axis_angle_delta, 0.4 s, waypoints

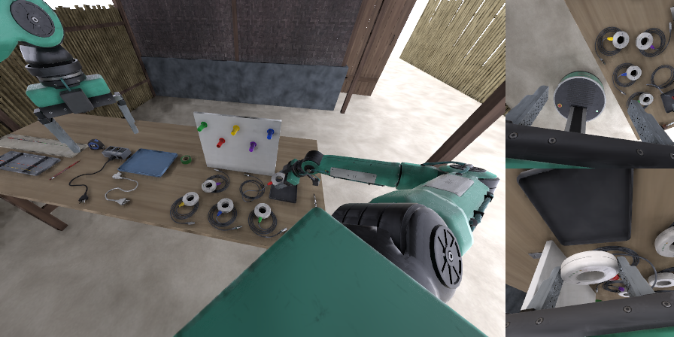R 447 -502 893, 55 15 -82, -52 84 -19, 74. L 599 -4 1270, 0 0 -100, 0 -100 0, 110. Camera 118 -55 1496, 55 -46 -70, -64 -77 0

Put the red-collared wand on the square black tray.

right position: -2.0 -3.5 -4.0; rotation: 0.84 0.08 -0.54 13.9; gripper: 6.4
left position: -0.1 -0.1 0.0; rotation: -0.07 -1.00 0.03 0.1
